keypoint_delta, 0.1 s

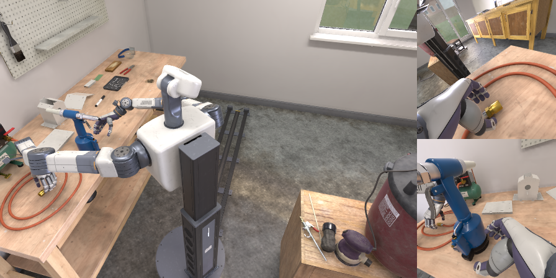R -605 1012 1192, -18 64 -74, -97 0 24, 67, tips 15 6 124, 21 88 126, 4 88 126, -13 88 122, -28 90 108. L -815 1079 846, -12 97 -23, -87 0 49, 47, tips 15 -16 124, 21 -77 125, 4 -78 125, -12 -79 122, -28 -80 109. Base. Camera 1116, 1 66 75, 100 -1 0

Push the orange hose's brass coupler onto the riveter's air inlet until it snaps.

R500500500495500501504500499t500500500l500500500 L499511500501501500501500499t500500500i500501500m500501500r500500500l500500500 B500500500
